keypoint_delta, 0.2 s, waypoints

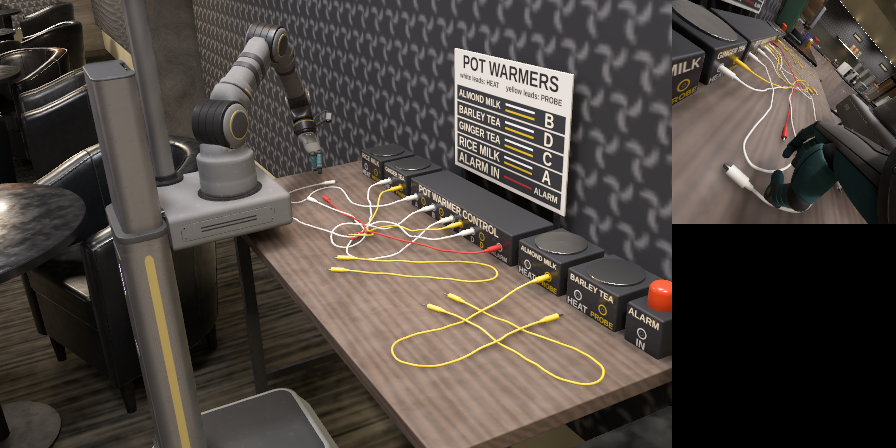R -93 646 1857, 10 99 1, 13 -1 -99, 11, tips 14 23 91, 15 56 92, 5 36 62. Base. Camera 1513, -3 40 92, 100 7 0

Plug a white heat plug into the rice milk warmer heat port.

R512542532503502481502496472t500500500i500500500m500500499 B500500500
